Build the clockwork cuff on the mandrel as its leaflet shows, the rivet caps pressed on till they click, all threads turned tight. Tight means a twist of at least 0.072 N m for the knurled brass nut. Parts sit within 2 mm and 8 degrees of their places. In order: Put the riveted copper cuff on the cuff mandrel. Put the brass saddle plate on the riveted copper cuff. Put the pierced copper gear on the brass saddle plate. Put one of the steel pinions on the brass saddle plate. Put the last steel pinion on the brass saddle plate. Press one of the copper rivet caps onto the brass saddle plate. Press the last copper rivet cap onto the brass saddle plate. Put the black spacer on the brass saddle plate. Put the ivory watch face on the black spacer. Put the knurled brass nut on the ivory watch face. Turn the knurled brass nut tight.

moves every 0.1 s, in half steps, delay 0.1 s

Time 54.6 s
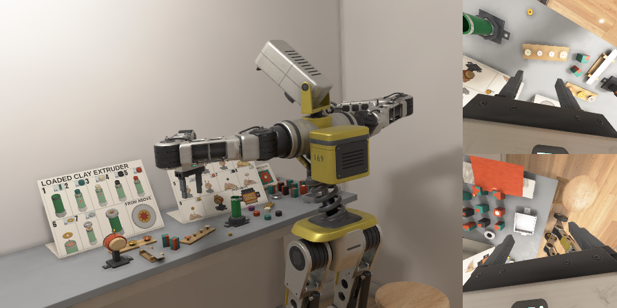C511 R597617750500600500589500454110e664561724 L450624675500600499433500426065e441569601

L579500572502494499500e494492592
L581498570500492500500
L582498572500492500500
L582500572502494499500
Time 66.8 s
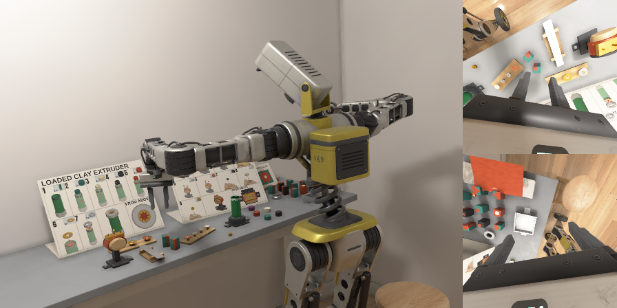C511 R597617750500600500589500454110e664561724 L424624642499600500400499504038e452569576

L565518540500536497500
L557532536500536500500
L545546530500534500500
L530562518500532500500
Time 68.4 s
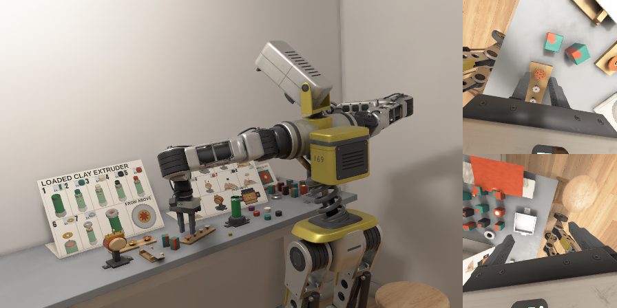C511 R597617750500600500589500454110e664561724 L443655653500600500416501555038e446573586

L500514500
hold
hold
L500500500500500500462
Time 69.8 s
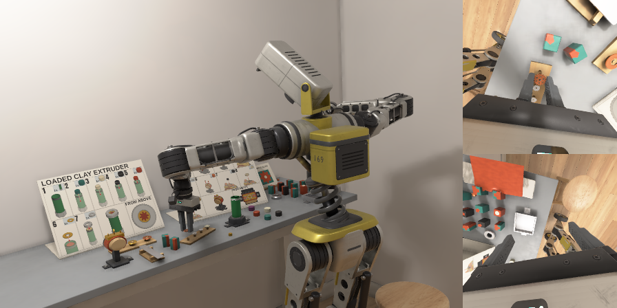C511 R597617750500600500589500454110e664561724 L442649653500600500418500557023e447572584

L467412477500512500500
L450424467500512500500
L435440460500512500500e514498475
L426458454500514500500e512502479
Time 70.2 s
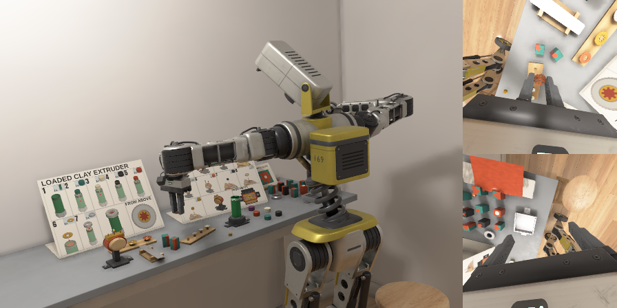C511 R597617750500600500589500454110e664561724 L435631648500600501423499564023e451569578

L420472448500514500500e507502485
L416484446498512501500
L416494446498510501500
L413498446498510501500
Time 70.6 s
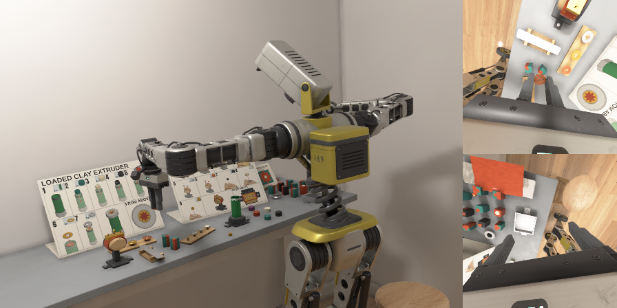C511 R597617750500600500589500454110e664561724 L418624637500600501429500571023e453569574

L413498446498512501500
L417498448500512503500
L420500451500510503500
L430502456500510503500
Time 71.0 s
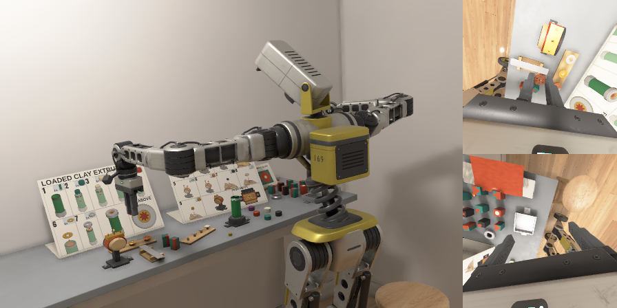C511 R597617750500600500589500454110e664561724 L399623626501600500436500577023e452569576

L444504466500508500500
L463508479
L482510491498502501500
L493508497
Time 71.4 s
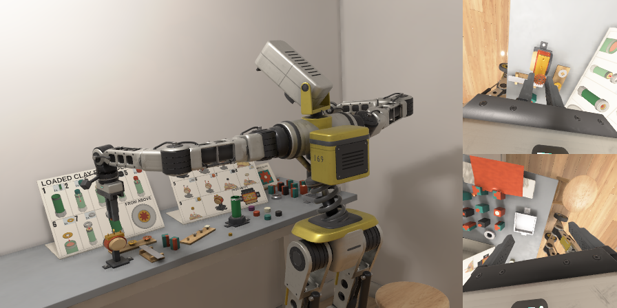C511 R597617750500600500589500454110e664561724 L387624618501600501440500580023e449570581

hold
hold
L500500500
L500502500
L500516500
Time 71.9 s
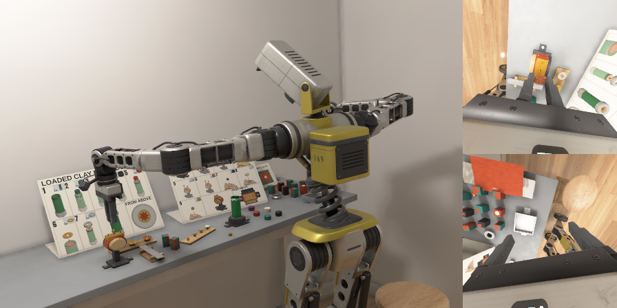C511 R597617750500600500589500454110e664561724 L386625618500600500440500580023e448570582

L501530502
L501530502
L501524502501502502500
L500518500
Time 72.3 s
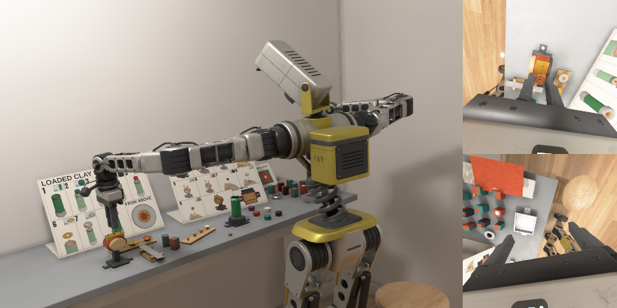C511 R597617750500600500589500454110e664561724 L386630618500600500440500580023e448570582

L500512500
L500506500
hold
L500500500
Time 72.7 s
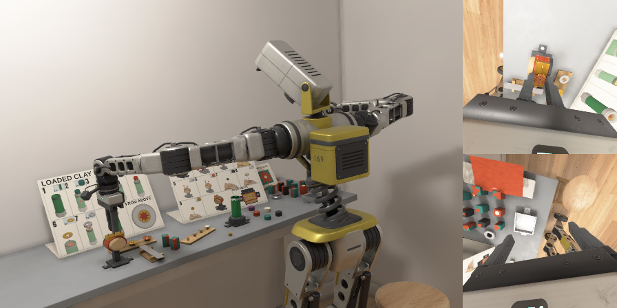C511 R597617750500600500589500454110e664561724 L386633618500600500441500581023e448570582

hold
L500502500
L499510498
L497518500
L497518500
L500514500
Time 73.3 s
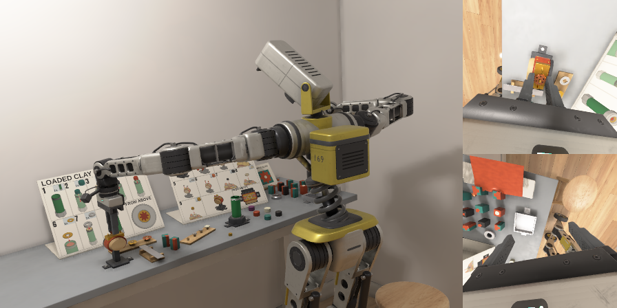C511 R597617750500600500589500454110e664561724 L386635618500600500441500581023e448570582

L500506500
hold
hold
L500502500500500500510
L500502500500500500508
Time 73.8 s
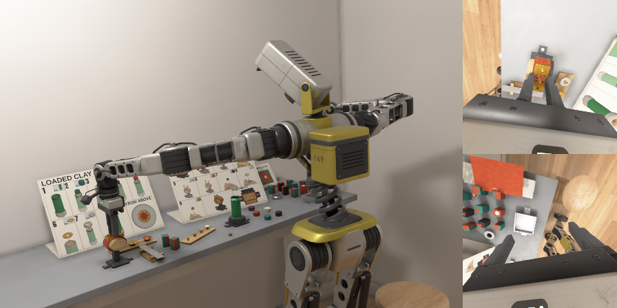C511 R597617750500600500589500454110e664561724 L386636618500600500441499581023e448570582

hold
hold
L500498500
L500480500
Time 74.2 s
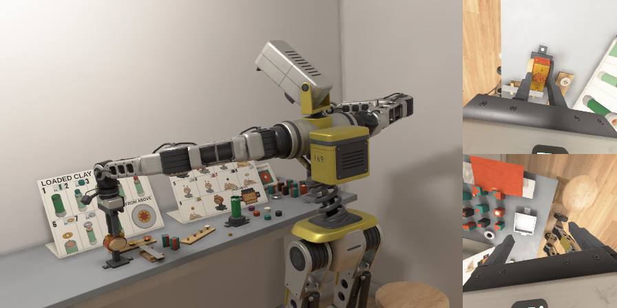C511 R597617750500600500589500454110e664561724 L386636618500600500441500581031e448570582

L500458500
L500450500500500500497
L505454504
L520468515500502500500
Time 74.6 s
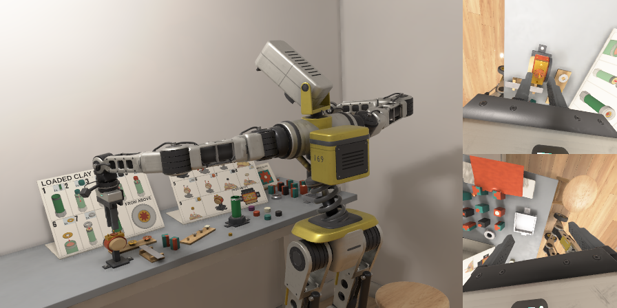C511 R597617750500600500589500454110e664561724 L386630618500600500441499581031e448570582

L537482528
L554494543500504500500
L571500556
L581500563499504498500e505502487
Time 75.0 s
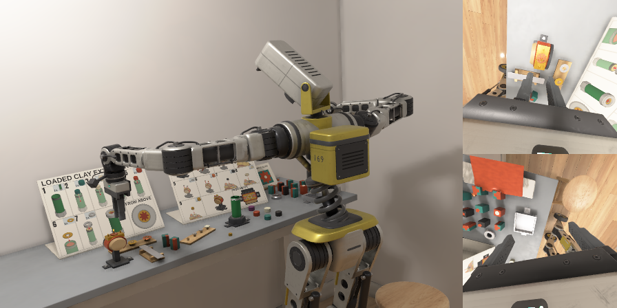C511 R597617750500600500589500454110e664561724 L392624622499600500442499581028e450569578

L583500564499506498500e503504493
L583500566502506499500e498504501
L584500568502506499500
L586500567
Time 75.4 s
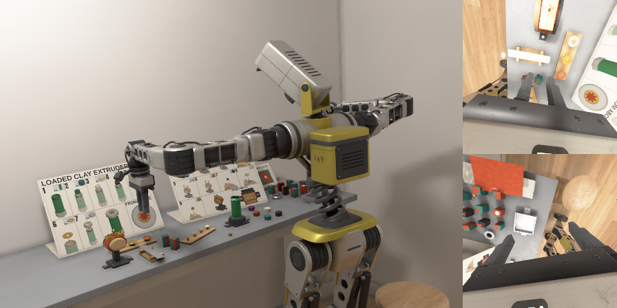C511 R597617750500600500589500454110e664561724 L411624637499600500446499584028e451569577

L586502567500504497500
L585502565500506497500
L583502567500506500500
L583506566500506500500
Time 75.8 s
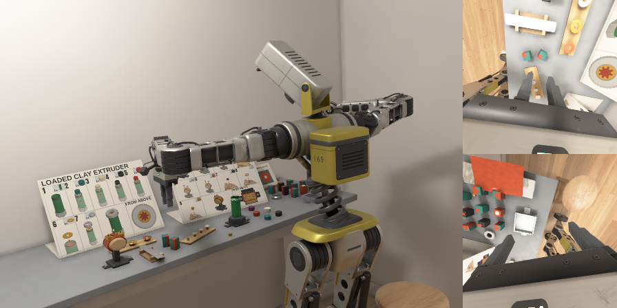C511 R597617750500600500589500454110e664561724 L430624652499600500449500586028e448570582

L582514565502506499500
L574528558502506499500e477508558
L560544548e481508553
L539562531499504498500e487512541
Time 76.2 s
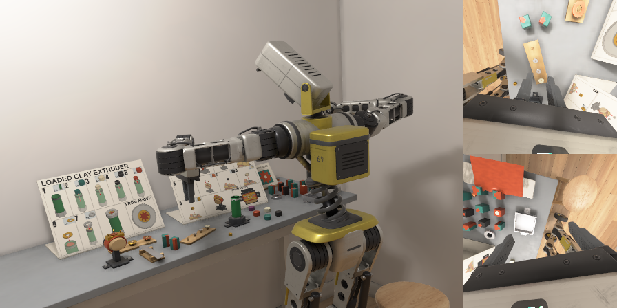C511 R597617750500600500589500454110e664561724 L446627664499600500452499588028e443572594

L520574515499504498500e493516525
L506576505502504499500
L500568500
L500548500500502500500
